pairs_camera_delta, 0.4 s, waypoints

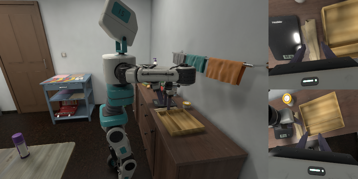R 209 83 965, 34 85 41, -21 50 -84, 46. L 293 151 1140, 1 94 35, 13 34 -93, 70. Base. Camera 588, -2 -94 -35

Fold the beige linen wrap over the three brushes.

R: position x=+0 y=+0 z=+0 | L: position x=-1 y=+28 z=+11 rotation rx=+0.1 ry=+0.3 rz=-0.5 | base forward=+0 left=+0 turn_left=+0.0
